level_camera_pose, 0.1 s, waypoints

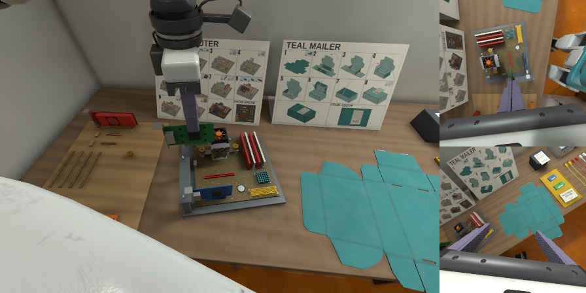R 320 139 110, 15 91 40, 71 19 -68, 128. L -57 275 290, 0 100 1, 11 1 -99, 1. Base. Camera 529, 0 77 64, 100 0 0
R580535277515591540571519432128 L486569323500600501511501401001 B500500500

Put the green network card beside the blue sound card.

L494572318500600500506500400000
